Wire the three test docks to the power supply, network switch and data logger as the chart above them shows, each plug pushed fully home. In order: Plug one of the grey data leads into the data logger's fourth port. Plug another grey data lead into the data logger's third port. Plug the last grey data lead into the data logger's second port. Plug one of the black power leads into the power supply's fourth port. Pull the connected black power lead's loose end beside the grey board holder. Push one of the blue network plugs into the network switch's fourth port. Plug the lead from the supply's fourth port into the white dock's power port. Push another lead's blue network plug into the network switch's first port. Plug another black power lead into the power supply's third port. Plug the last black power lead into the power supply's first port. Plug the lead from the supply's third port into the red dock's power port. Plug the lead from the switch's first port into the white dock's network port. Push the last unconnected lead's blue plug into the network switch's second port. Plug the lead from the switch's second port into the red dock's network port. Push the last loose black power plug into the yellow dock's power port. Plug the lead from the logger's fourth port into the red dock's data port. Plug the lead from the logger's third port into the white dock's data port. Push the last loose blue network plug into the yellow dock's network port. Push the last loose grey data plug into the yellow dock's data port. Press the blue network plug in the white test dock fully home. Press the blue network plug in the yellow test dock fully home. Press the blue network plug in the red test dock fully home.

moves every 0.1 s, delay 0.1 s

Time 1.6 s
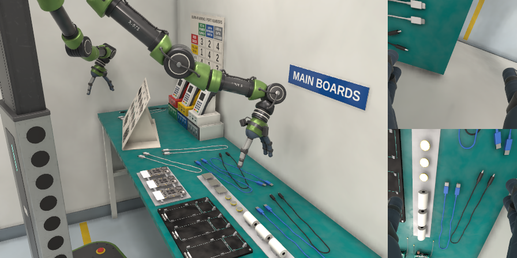C522 R553646531500600500577500563126t500425646i512574647m488574647e486560539 L358646751500600500423500437126t500575645i512426647m488426647e356570679

R499499499 L499499499
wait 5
R498499500
hold
hold
R498501501500500499500t500501500i500499500m500499500 L500499499502500499500t500499500i500501500m500501500
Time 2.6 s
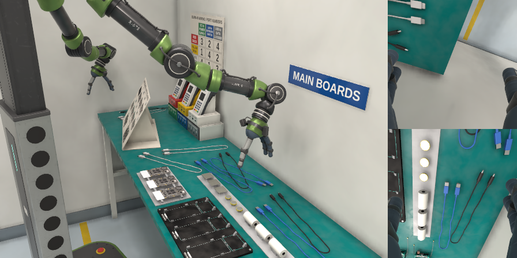C522 R553646531500600500577500563126t500425646i512574647m488574647e486560539 L358646751500600500423500437126t500575645i512426647m488426647e356570679

R498512511501498494500t500509500i500491500m500491500 L501498497510498496500t500491500i500509500m500509500
R496525523502496487500t500512500i500488500m500488500 L503497494520497492500t500488500i500512500m500512500
R491538540505494479500t500511500i500489500m500489500 L508494489528490488500t500489500i500511500m500511500
R485544554507493471500t500510499i500490499m500490499 L516489483530482485500t500489500i500511500m500511500
R475540564511492465500t500511500i500489500m500489500 L524485479527472482500t500489500i500511500m500511500
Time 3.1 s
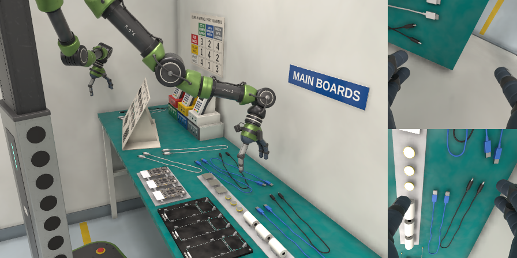C522 R553655540515599503573487567107t500437646i512561647m488561647e478568541 L360645750508597523428521434108t500563646i512438647m488438647e354579667

R464530571514492462500t500511500i500489500m500489500 L531483476521466480500t500489500i500511500m500511500
R453510570518492461500t500512500i500488500m500488500 L535483475514462479500t500489500i500511500m500511500
R445491566520493462500t500511498i500489497m500489497 L538483474508460479500t500489500i500511500m500511500
R440472556522495465500t500511493i500489492m500489492 L540483474503458479500t500489500i500511500m500511500
R438458547523495469500t500512487i500488486m500488486 L542482473500458479500t500489500i500512500m500512500
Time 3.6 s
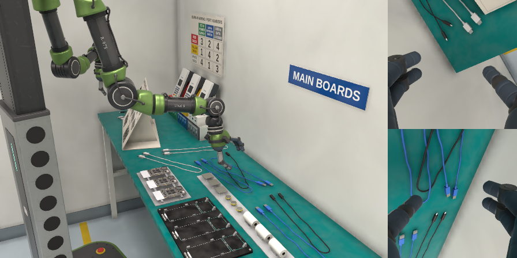C522 R537662568560575527547440565073t500454645i512544645m488544645e436588542 L374637741512584553477554419075t500547646i512454647m488454647e351588643

R439447537524496473500t500512486i500488487m500488487 L544481471497458479500t500489500i500512500m500512500
R441440529523496476500t500511490i500489491m500489491 L547480469495458480500t500488500i500512500m500512500
R444435521523496479500t500511495i500489496m500489496 L551478468492458482500t500488500i500511500m500511500
R446432516522496481500t500510498i500490498m500490498 L555477467489458485500t500493498i500505499m500505499
R449429511522496483500t500506499i500494499m500494499 L559476466486459490500t500498500i500502500m500502500
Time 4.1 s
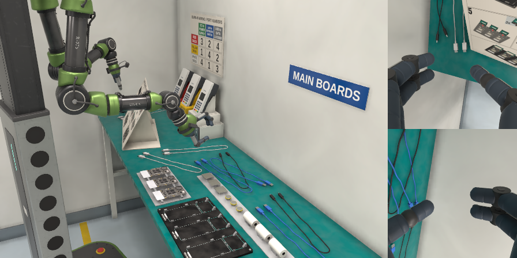C522 R513638583579538548517411542038t500472630i512526631m488526631e398588528 L393629729502585553543547423042t500530646i512471647m488471647e352589635

R451427508521497484500t500506500i500495500m500495500 L561476465484460495500t500493498i500505499m500505499
R453424504521497486500t500501500i500499500m500499500 L561477464484460502500t500483495i500513497m500513497
R454423501520497487500t500507496i500495498m500495498 L561478464485460508500t500499500i500502500m500502500
R456422498520497488500t500501500i500499500m500499500 L561479465487459512500
R458422496520497489500t500508496i500494498m500494498 L559480466490458514500
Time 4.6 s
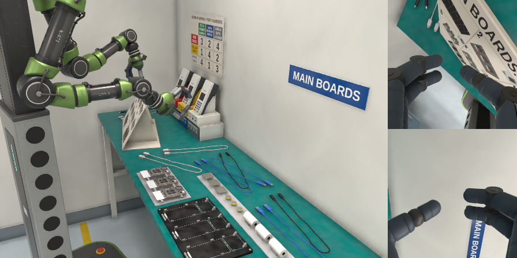C522 R493607585581506558497401514023t500480628i512520630m488520630e376577512 L418620715477593528581534453025t500520643i512478645m488478645e362587642

R462424494519496490500t500499501i500500501m500500501 L554483468493457513500
R466428493518496491500t500506498i500495499m500495499 L547487471497457511500
R475446494513497493500t500498502i500501501m500501501 L535493478499460508500
R485468497508499496500t500498502 L524498485500466506500
L513501492500476504500
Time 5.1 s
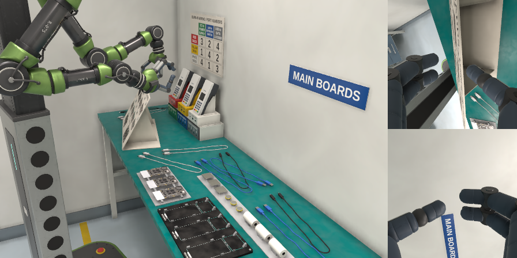C522 R479578583578483560486402490016t500483628i512517630m488517630e363564499 L438615703453588499588547503035t500527645i512475646m488475646e382579651

hold
R499499500
hold
hold
hold
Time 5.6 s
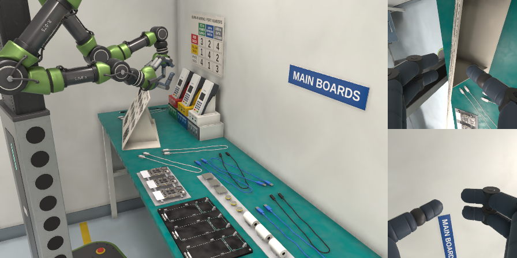C522 R478576583578481559485402488020t500480629i512518630m488518630e363562496 L440615701451587491585549516035t500527645i512475646m488475646e386577652

hold
R499500499 L499499499
R498500499 L498499499
hold
hold
hold
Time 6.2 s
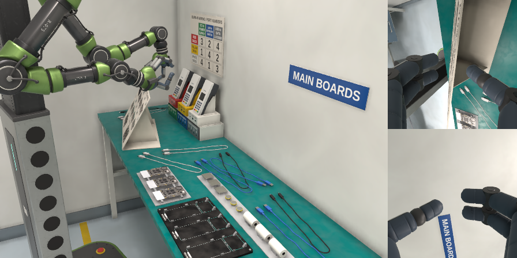C522 R478577583578481559485402488021t500480629i512518630m488518630e363562496 L440615701452587491585549516035t500527645i512475646m488475646e385577652

R499499499 L493509498
L488519497
L484528496
L484528497
L485525497
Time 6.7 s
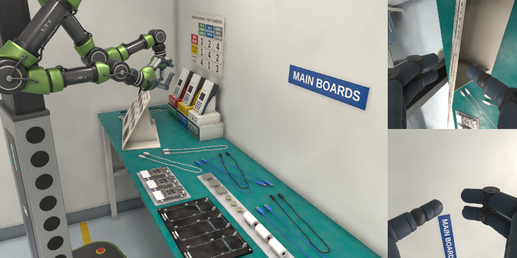C522 R478576583578481559485402488021t500480629i512518630m488518630e363562496 L437620701451587491585549516035t500527645i512475646m488475646e383579650

L488520498
L492513498
hold
hold
hold
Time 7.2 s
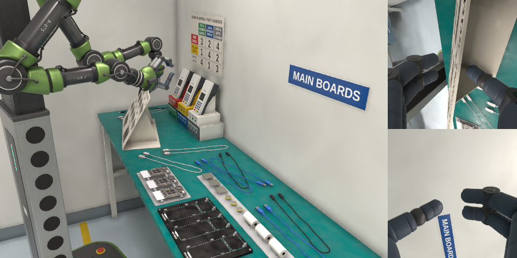C522 R478576583578481559485402488021t500480629i512518630m488518630e363562496 L433628700451587491585549516035t500527645i512475646m488475646e379581648

hold
Lt500496500i500505500m500505500
hold
Lt500496500
Lt500496500i500505500m500505500
Lt500496500i500505500m500505500
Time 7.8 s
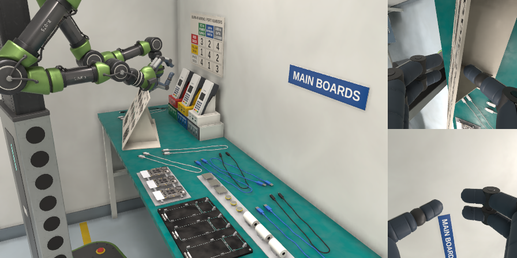C522 R478576583578481559485402488021t500480629i512518630m488518630e363562496 L433628700452587491585549516027t500523645i512479646m488479646e378581648

Lt500496500i500505500m500505500
Lt500496500i500505500m500505500
Lt500496500i500505500m500505500
Lt500496500i500505500m500505500
Lt500496500i500505500m500505500
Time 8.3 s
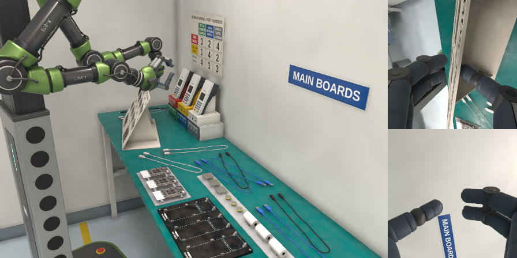C522 R478576583578481559485402488021t500480629i512518630m488518630e363562496 L433628700451587491585549516015t500518645i512485647m488485647e378581648

Lt500496500i500505500m500505500
Lt500501500i500505500m500505500
Li500505500m500505500
Li500505500m500505500
Lt500494498i500503498m500503498
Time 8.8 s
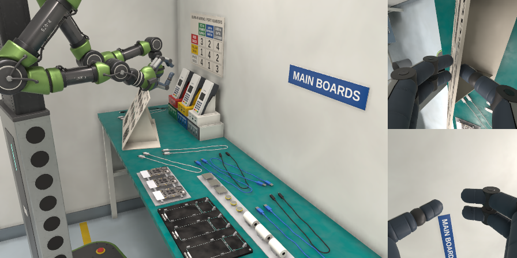C522 R478576583578481559485402488021t500480629i512518630m488518630e363562496 L433628700452587491585549516006t500516645i512493647m488493647e378581648

Lt500485495i500508496m500508496
Lt500478490i500513493m500513493
Lt500479489i500514492m500514492
Lt500481490i500515492m500515492
hold
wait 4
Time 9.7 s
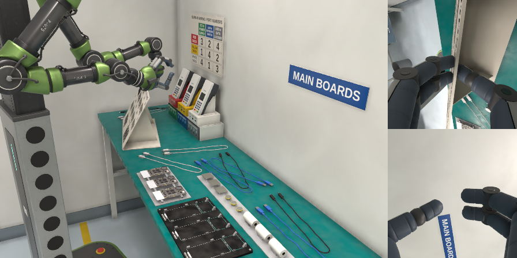C522 R478576583578481559485402488021t500480629i512518630m488518630e363562496 L433628700451587491585549516000t500510644i512496645m488496645e378581648

L500498499
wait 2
L494496498
L488492497
L480489496
L476487495
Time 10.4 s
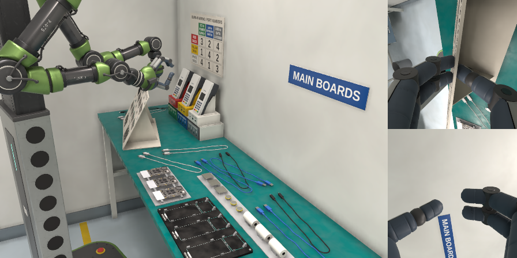C522 R478576583578481559485402488021t500480629i512518630m488518630e363562496 L432628700452587491585549516000t500510644i512496645m488496645e377582647

L473485495
L473484494499499500500
L476483492499497500500
L481483488499494500500
L483486484500489500500
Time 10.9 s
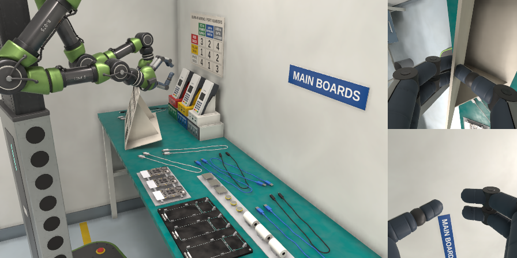C522 R478576583578481559485402488021t500480629i512518630m488518630e363562496 L422622697452587490586549517000t500510643i512496645m488496645e371585644

L482490482500485501500
L483496482500484501500
L485499485500485501500
L490500490500490500500
hold
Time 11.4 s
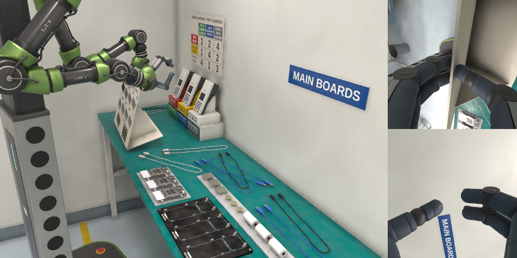C522 R478576583578481559485402488021t500480629i512518630m488518630e363562496 L415618691454587482582549531000t500510643i512496645m488496645e365587639

L499499499500498500500
hold
hold
hold
L497503498t500483492i500516492
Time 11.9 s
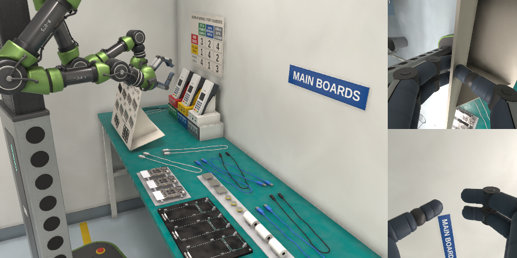C522 R478576583578481559485402488021t500480629i512518630m488518630e363562496 L414619690456587479579549537000t500510643i512496645m488496645e364587639

L496507497
L501509500
L509508503
L516506507
L518506507
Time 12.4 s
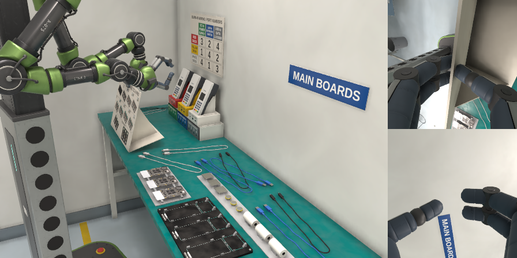C522 R478576583578481559485402488021t500480629i512518630m488518630e363562496 L414621690456587479579549537000t500510643i512496645m488496645e364587638

L518506508
L518506507
L517507507
L516508506
L516508506
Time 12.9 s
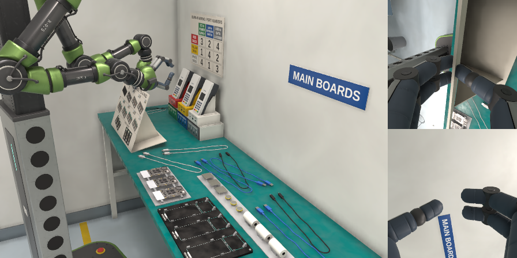C522 R478576583578481559485402488021t500480629i512518630m488518630e363562496 L422625693455587479579549537000t500510644i512496645m488496645e370585643

L515509506
L510506504
hold
L500501499
hold
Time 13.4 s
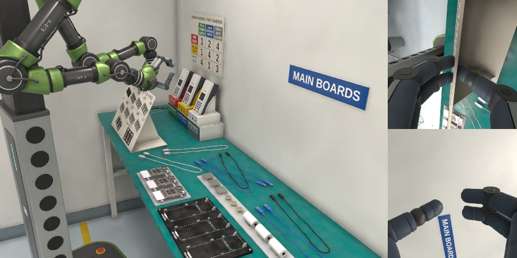C522 R478577583578481559485402488021t500480629i512518630m488518630e363562496 L428627696455587479579549536000t500510644i512496645m488496645e374583646

hold
hold
L499501499t500491496i500508496m500508496
Lt500501500i500501500m500501500
Lt500502500i500499500m500498500
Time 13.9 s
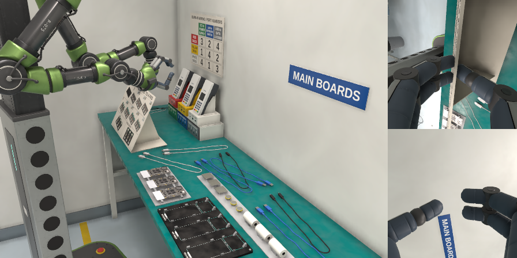C522 R478576583578481559485402488021t500480629i512518630m488518630e363562496 L428628696456587479579549537000t500511644i512496645m488496645e374583645

Lt500502500i500497500m500497500
Lt500502500i500496500m500496500
Lt500508500i500487500m500488500
Lt500518501i500481501m500482501
Lt500519500m500483501
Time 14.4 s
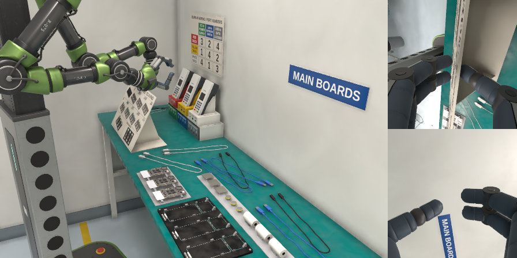C522 R478576583578481559485402488021t500480629i512518630m488518630e363562496 L428628696456587479579549537007t500516644i512491645m488492645e374583645

Lt500517500i500489501
Lt500503501m500494501
L501496500t500495501
L504490501
L508480504t500494500
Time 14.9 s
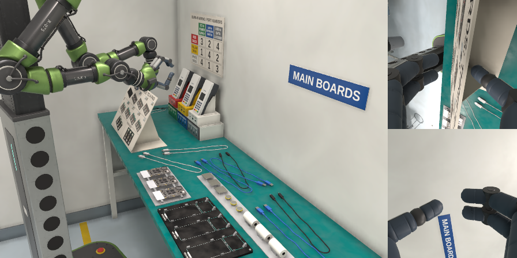C522 R478576583578481559485402488021t500480629i512518630m488518630e363562496 L428627696456587479579549537039t500531646i512475646m488474647e374583645

L513471506
L517464508
L519462508
L516468506
L510480503
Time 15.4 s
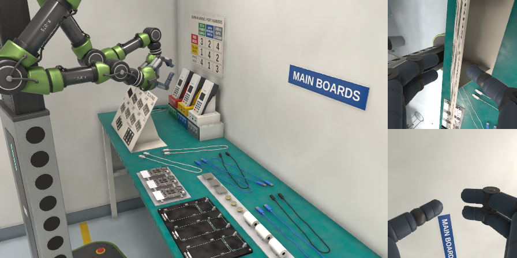C522 R478576583578481559485402488021t500480629i512518630m488518630e363562496 L433617699456587479579549537035t500527646i512475646m488474647e380580650

hold
L499497499
hold
hold
hold
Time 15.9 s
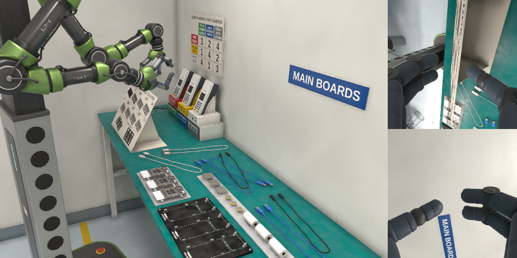C522 R478576583578481559485402488021t500480629i512518630m488518630e363562496 L436612700456587479579549537035t500527646i512475646m488474647e383578652

hold
hold
L499500500
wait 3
Lt500501500i500499500
Lt500507502i500492502m500493502
Lt500523504i500477504m500477504
Lt500536502i500467502m500466502
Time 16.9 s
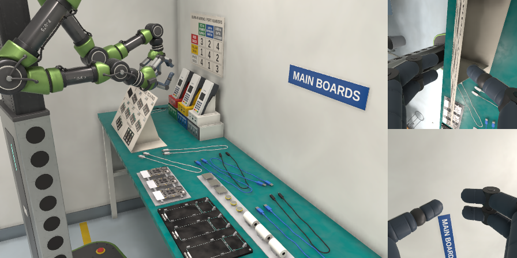C522 R478576583578481559485402488021t500480629i512518630m488518630e363562496 L436612700456587479579549537038t500528646i512473647m488473647e383578652

Lt500537499i500460498m500459498
Lt500527496i500470496
Lt500516497
hold
Lt500503499
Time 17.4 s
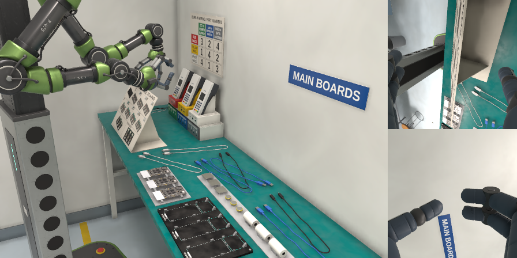C522 R478576583578481559485402488021t500480629i512518630m488518630e363562496 L436612700456587479579549537126t500572646i512428647m488428647e383578652

B500501500
B503506496
B509516488
B516529479
B523540471
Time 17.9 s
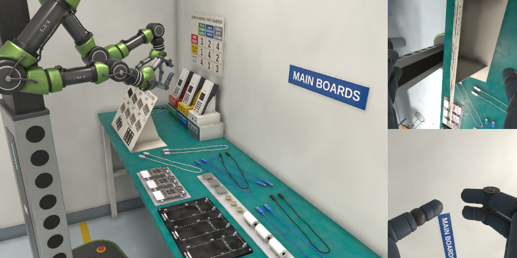C522 R478576583580481557485402488021t500480629i512518630m488518630e361562499 L438611701455587481580549535126t500575645i512426647m488427647e383578655

B528548466
B531554461
B533557459
B533557458
B532554460
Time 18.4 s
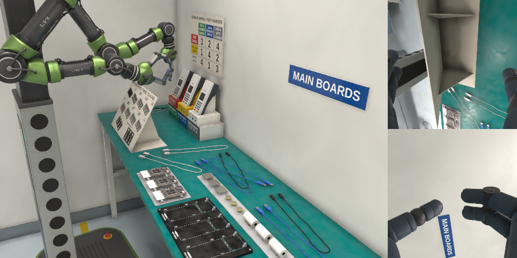C522 R475576599586481548483402491021t500480629i512518630m488518630e349562528 L449612721453587485583549525126t500575645i512426647m488427647e390578680

B528548464
B523540470
B517530478
B510519486
hold
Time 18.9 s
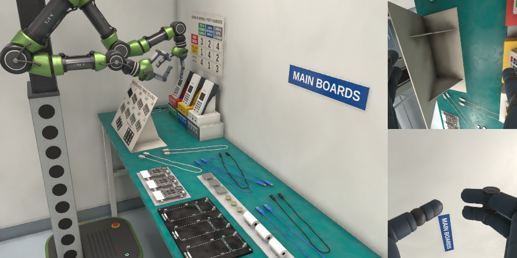C522 R474576614591481537482402493021t500480629i512518630m488518630e341562557 L464612737452587491586549515126t500575645i512426647m488427647e399578702

hold
hold
hold
hold
hold
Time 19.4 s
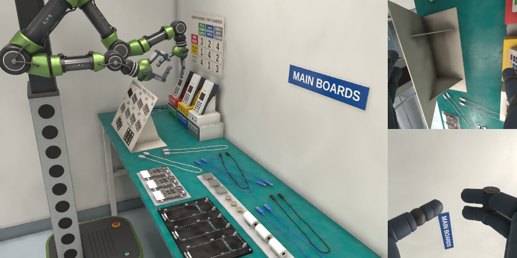C522 R474576611591481537482402492021t500480629i512518630m488518630e340562559 L464611735452587492586549515126t500575645i512426646m488427647e400578704

hold
hold
hold
hold
hold
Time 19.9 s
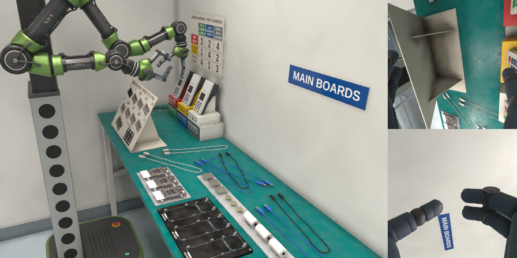C522 R474576613591481537482402493021t500480629i512518630m488518630e340562559 L464612737452587491586549515126t500575645i512426646m488427647e400578704

hold
L485506509500507497500t500499500i500502500m500501500
L469513519500513494500t500490500i500510500m500509500
L452520527500517492500t500488500i500512500m500511500
L444524530501517492500t500489500i500511500m500510499
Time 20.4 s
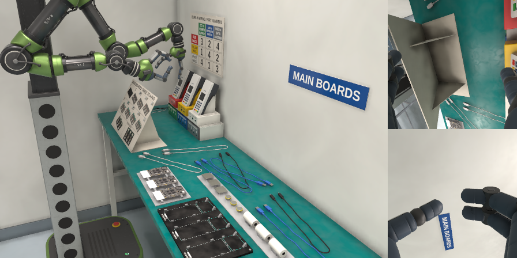C522 R475577613591481537482402493021t500480629i512518630m488518630e340562559 L459615740455589496589546507120t500570646i512432647m488432648e396580704

L441527530500517492500t500489500i500511500m500510499
L441529530500516493500t500489500i500511500m500510500
L442531528499516493500t500489500i500511500m500511500
L442532527499516493500t500489500i500511500m500512500
L442534525499517493500t500489497i500511496m500511498
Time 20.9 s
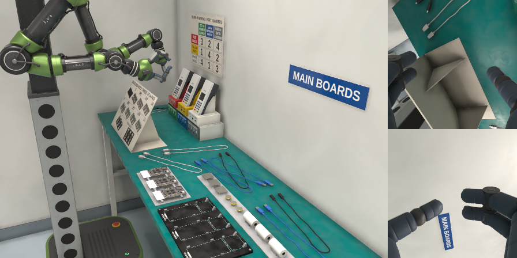C522 R474576613591481537482402493021t500480629i512518630m488518630e340562559 L435626753465594505592535485087t500553646i512449647m488448647e376588699

L442535523499517493500t500489493i500512492m500512493
L442537520498518493500t500488487i500513486m500512487
L442539517497518493500t500488486i500512487m500512486
L443541514497519492500t500489490i500511491m500511490
L444544511496520492500t500489495i500510496m500511495
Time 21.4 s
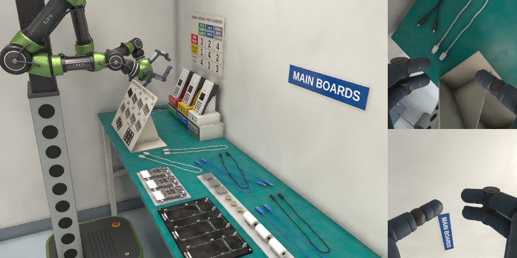C522 R474576613591481537482402493021t500480629i512518630m488518630e340562559 L411642762478597509589524461049t500534633i512469633m488467633e362590691

L446547507496522492500t500490498i500506499m500510498
L448548503495523492500t500494500i500505500m500506500
L453550496494524492500t500495500i500505500m500505500
L459550491493524492500t500499500i500501500m500501500
L469545489493523493500t500493497i500505498m500505498
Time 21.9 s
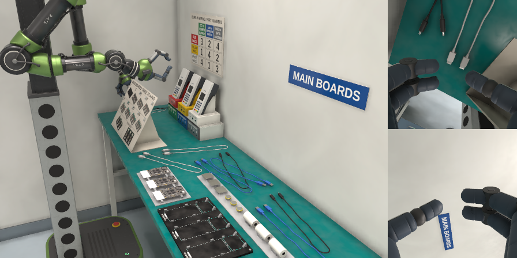C522 R474576613591481537482402493021t500480629i512518630m488518630e340562559 L389662763493600507574510433028t500523630i512478631m488478631e359590689

L479538489493521494500t500497498i500502499m500502499
L489524492495515497500t500493497i500505498m500505498
Lt500500501i500501500m500501500
L499503498t500502502i500500501m500499501
hold
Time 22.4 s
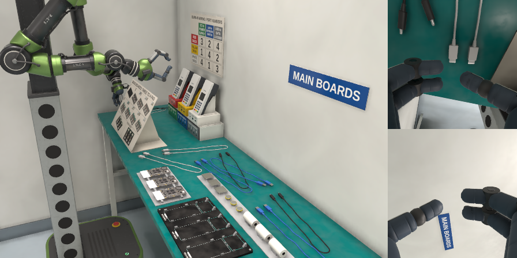C522 R474576613591481537482402493021t500480629i512518630m488518630e340562559 L382675760500600500556500417019t500518628i512482629m488482629e359590694

hold
L502515500501499500500
L504531501501497500500
L504541502
L504540502
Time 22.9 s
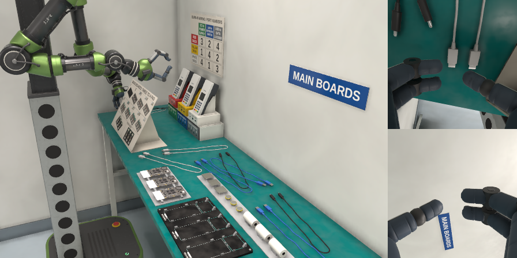C522 R474576613591481537482402493021t500480629i512518630m488518630e340562559 L383679759500600500557500418023t500520629i512481630m488480630e360590695

L502533501
L501525500
L500514499
L500506499
hold
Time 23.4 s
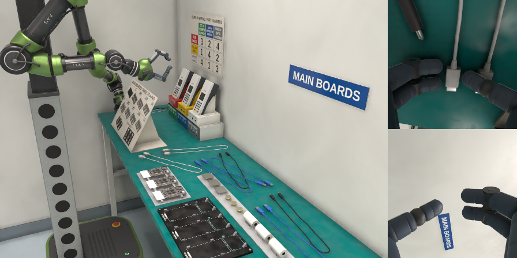C522 R474576613591481537482402493021t500480629i512518630m488518630e340562559 L384692760500600500558500419022t500520629i512481630m488480630e361588704

hold
Lt500502501
hold
Lt500496501i500505500m500505500
hold
Lt500496501
Lt500496500i500505500m500505500
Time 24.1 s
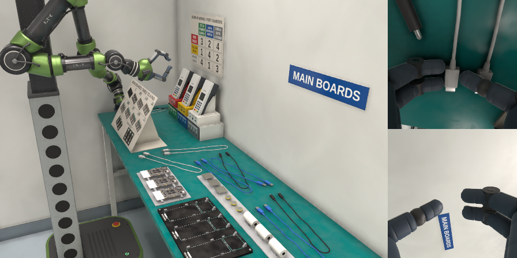C522 R474576613591481537482402493021t500480629i512518630m488518630e340562559 L384693760500600500558500419015t500517629i512484630m488484630e361588704

Lt500500501i500505500m500505500
Lt500499500i500501500m500501500
Lt500497499i500501499m500501499
Lt500496498i500501498
Lt500495498i500502498m500502498
hold
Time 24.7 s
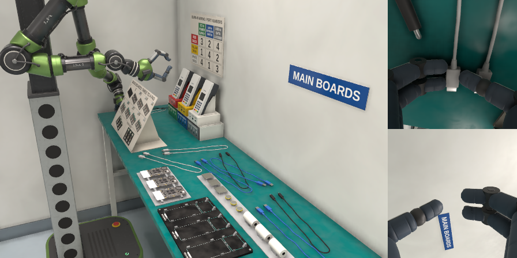C522 R474576613591481537482402493021t500480629i512518630m488518630e340562559 L384693760500600500558500419013t500516629i512486631m488486631e361588704

L499498501
L499495501m500502499
L499490500i500503499
L500484499
L500478498t500498499i500502499
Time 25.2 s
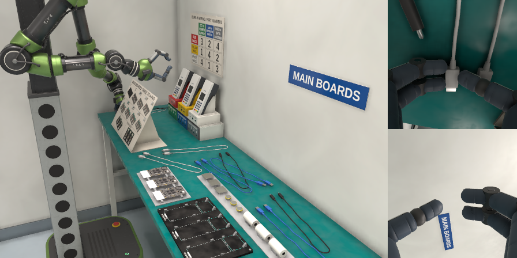C522 R474576613591481537482402493021t500480629i512518630m488518630e340562559 L384692760500600500558500419012t500515629i512486630m488486630e361589703

L500474499
L500473499
L500476499
L500481500
hold
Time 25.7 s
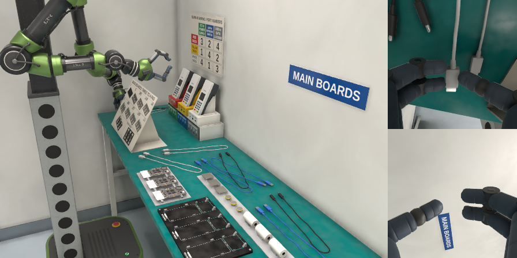C522 R474576613591481537482402493021t500480629i512518630m488518630e340562559 L384682760500600501559501419012t500515629i512486630m488486630e360590697

hold
hold
hold
hold
L507493502t500497498i500503499
L513486505t500495497i500504498m500504498
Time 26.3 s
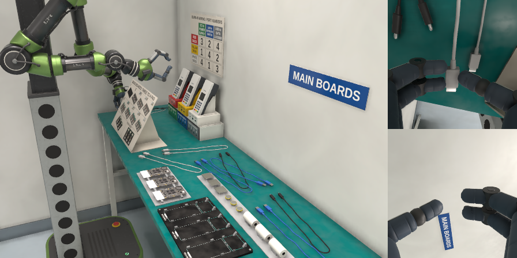C522 R474576613591481537482402493021t500480629i512518630m488518630e340562559 L384679760500600500558500419012t500515629i512486630m488486630e360590696

L519484508t500494497i500505498
L519487508
L515492506
hold
hold
